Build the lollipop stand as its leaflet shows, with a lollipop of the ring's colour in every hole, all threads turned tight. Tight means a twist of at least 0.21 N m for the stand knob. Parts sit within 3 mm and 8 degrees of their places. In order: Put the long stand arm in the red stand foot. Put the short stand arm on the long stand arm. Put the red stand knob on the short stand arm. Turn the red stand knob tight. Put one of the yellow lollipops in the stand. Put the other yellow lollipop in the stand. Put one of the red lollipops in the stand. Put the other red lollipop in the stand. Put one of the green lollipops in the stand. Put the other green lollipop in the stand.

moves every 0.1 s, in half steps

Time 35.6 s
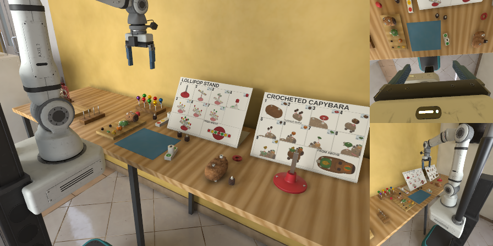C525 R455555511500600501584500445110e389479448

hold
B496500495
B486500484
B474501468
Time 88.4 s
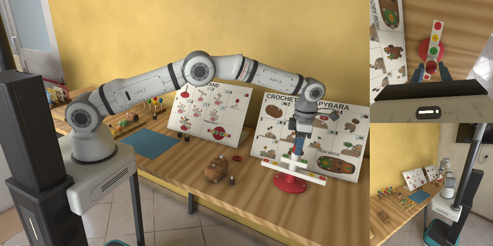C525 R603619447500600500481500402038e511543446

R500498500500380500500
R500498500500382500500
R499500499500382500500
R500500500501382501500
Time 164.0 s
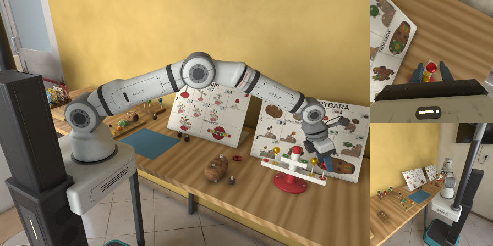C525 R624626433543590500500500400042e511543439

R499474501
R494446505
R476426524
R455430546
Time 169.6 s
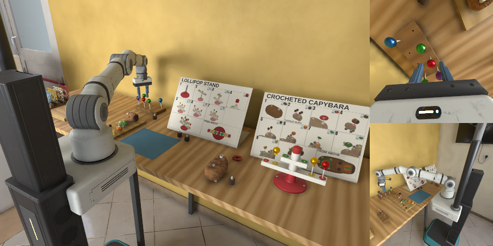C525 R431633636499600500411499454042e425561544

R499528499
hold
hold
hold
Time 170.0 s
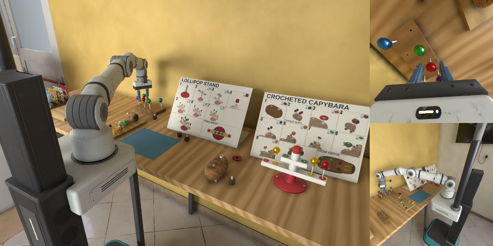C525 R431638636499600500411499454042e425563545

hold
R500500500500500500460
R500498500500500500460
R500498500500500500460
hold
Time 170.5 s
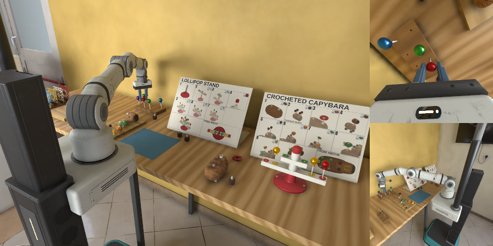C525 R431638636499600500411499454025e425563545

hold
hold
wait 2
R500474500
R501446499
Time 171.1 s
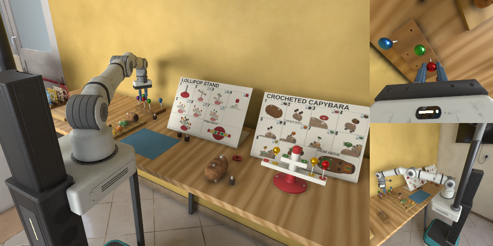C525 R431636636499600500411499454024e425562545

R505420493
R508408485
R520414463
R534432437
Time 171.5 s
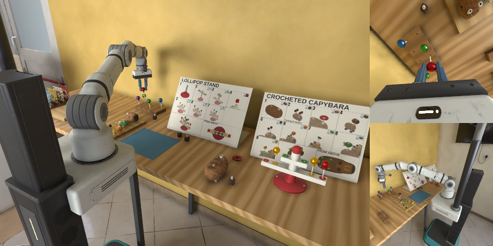C525 R434618632499600500411499454024e426546540

R545452419
R548470410
R548480407
R550480406
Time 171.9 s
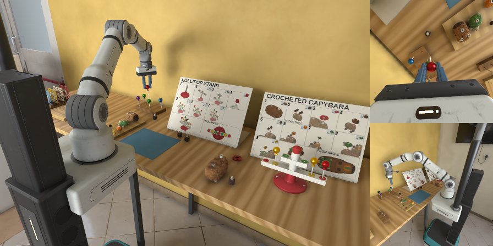C525 R444611614499600501411500454024e431521527

R551480408
R550480409
R550480409
R551480408
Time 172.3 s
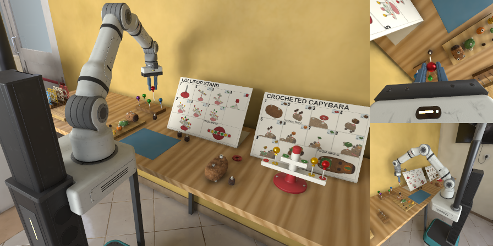C525 R455606594499600501411500454024e435506513

R553482409
R554484411499498499500
R559490414
R565494417497500500500
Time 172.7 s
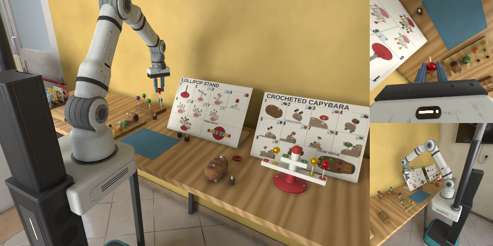C525 R465603576500600501411500454024e438497499

R570500423
R574506427
R577508427
R577506427
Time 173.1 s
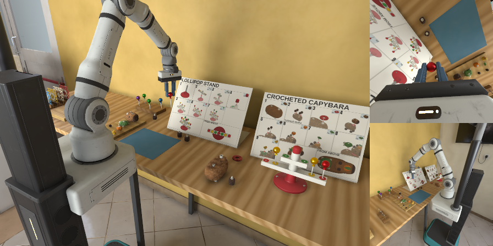C525 R483604557499600500411499454024e444493491

R574506427
R574506427499500499500
R577506427
R577508427
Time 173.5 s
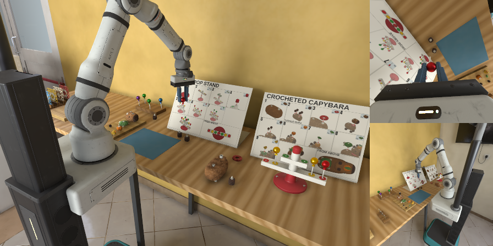C525 R497605543500600499411500454024e451492484

R576508429
R576506429
R577506427499500499500
R577506427
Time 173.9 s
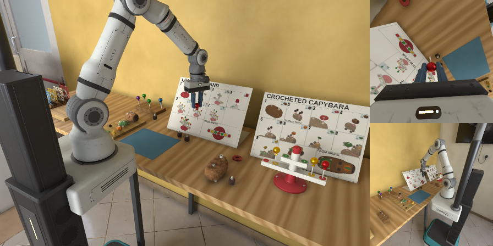C525 R516607525500600499411500454024e458493479

R576508429
R574508427497500500500
R577508427
R577508427
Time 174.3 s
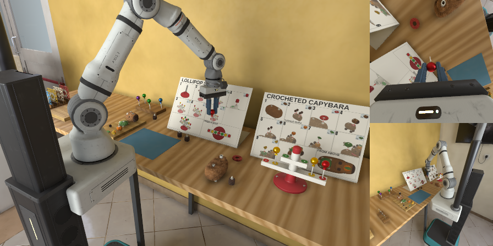C525 R533609509500600498411499454024e467496473

R577506427
R574506427
R574508427
R577508427499500499500
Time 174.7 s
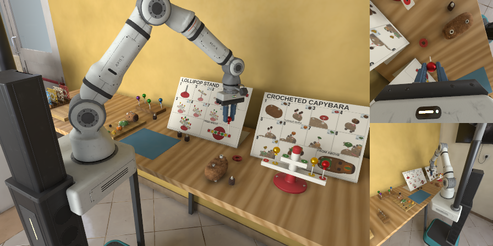C525 R549611493500600498411499454024e477501467

R578508429
R576506429
R576506429
R576508429
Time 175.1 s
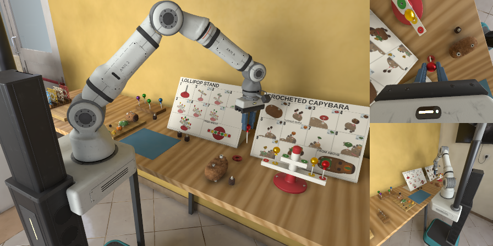C525 R566612477500600498411499454024e487508461

R573512431
R567514437
R549520453
R531524469
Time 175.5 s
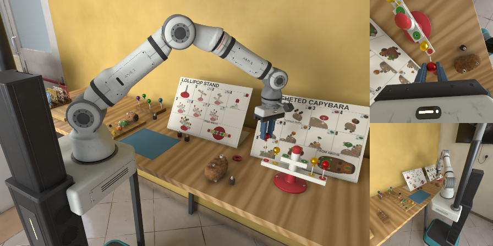C525 R579615465500600498411499454024e496517455

R515516487
R503506497
hold
hold
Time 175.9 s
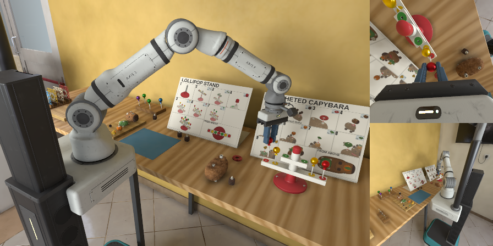C525 R582618462501600497411499454024e498519454

R499498499497500506500
R496498498497500511500
R497500500497500508500
hold
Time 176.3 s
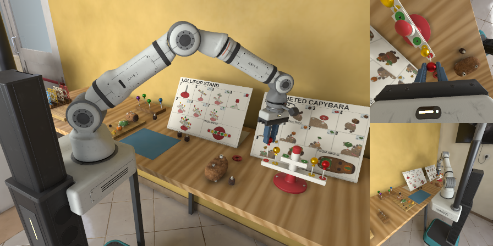C525 R581618462496600496411494454024e499522455

hold
hold
hold
R500504500
R500508500
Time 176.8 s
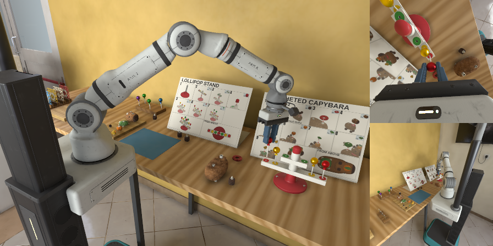C525 R581618462495600495411494454024e500522455

R500512500501500501500
R500512500
R500510500
R500510500
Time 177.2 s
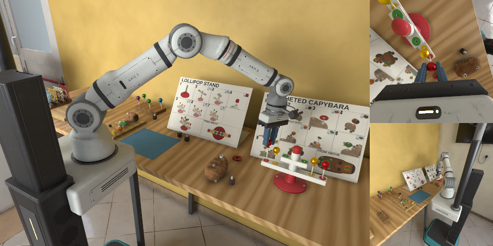C525 R581620462495600496412493454024e501523455

R500510500
R500510500
R500510500
R500512500
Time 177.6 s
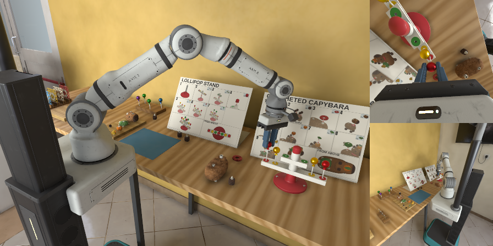C525 R581623462495600496412493454024e501524455

R499512501
R500510503
R500510503
R500510503
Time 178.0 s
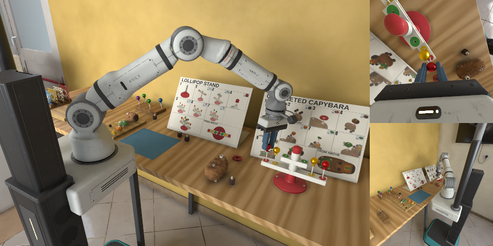C525 R581625462495600495412493454024e502525455

hold
R500500500
hold
hold
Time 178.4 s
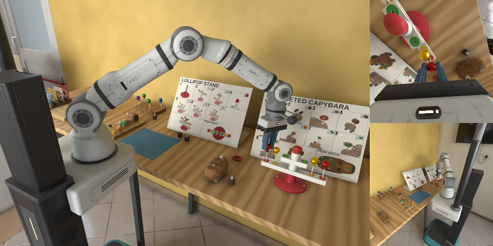C525 R581625462495600496412493454024e502525455

hold
hold
hold
R501500501500500500518
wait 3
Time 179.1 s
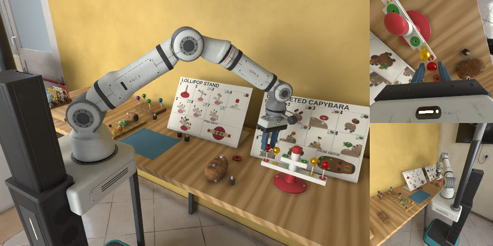C525 R581626462495600495412493454034e502525455

hold
hold
hold
hold
R494476505
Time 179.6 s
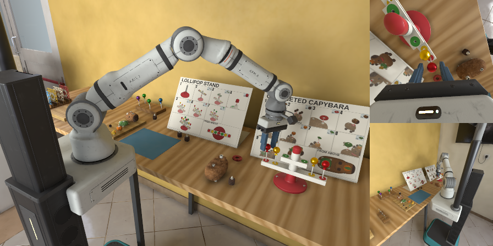C525 R581626462495600496412493454042e502525455

R485452513
R466448534
R448458556
R436474569
